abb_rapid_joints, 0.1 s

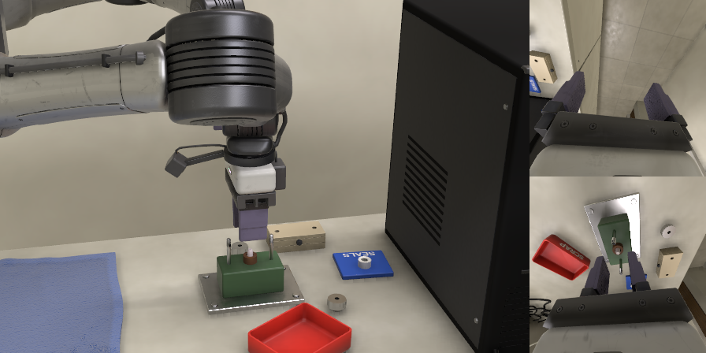R joints 108 36 -123 120 92 -64 80, 435 -153 110, 0 0 -100, 1 100 0, 32. L joints 90 45 -91 118 89 -89 73, 450 175 161, 0 0 -100, 0 100 0, 94. Torso joints 387. Camera 223 -1149 650, 21 89 -42, 97 -22 1
T_ROB_R: MoveAbsJ [107.9,36.1,-123.1,119.7,91.9,-63.7,79.6], vmax, fine, tool0;
T_ROB_R: g_MoveTo 31.9;
T_ROB_L: MoveAbsJ [89.6,45.2,-91.5,118.4,88.9,-88.5,73.4], vmax, fine, tool0;
T_ROB_L: g_MoveTo 93.7;
Set_torso [386.8];

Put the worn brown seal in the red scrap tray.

T_ROB_R: MoveAbsJ [107.1,35.7,-123.2,119.3,91.3,-63.4,79.8], vmax, fine, tool0;
